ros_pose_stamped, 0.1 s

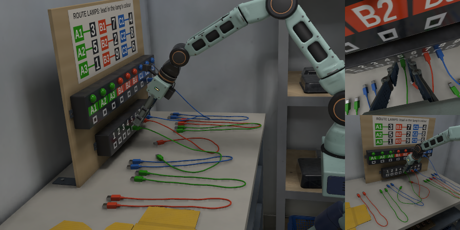R 717 -4 107, 59 2 -81, 4 -100 0, 27. Base. Camera 145 1249 570, 32 -89 -32, -95 -31 -7
pose: {position: {x: 0.7165, y: -0.0035, z: 0.1073}, orientation: {x: -0.951, y: -0.019, z: -0.309, w: 0.004}}
gripper: {position: 0.0272}
base: {forward: 0.0000, left: 0.0000, turn_left: 0.000}

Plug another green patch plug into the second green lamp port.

pose: {position: {x: 0.6900, y: 0.0073, z: 0.1313}, orientation: {x: -0.949, y: 0.024, z: -0.314, w: -0.010}}
base: {forward: 0.0002, left: 0.0000, turn_left: 0.000}
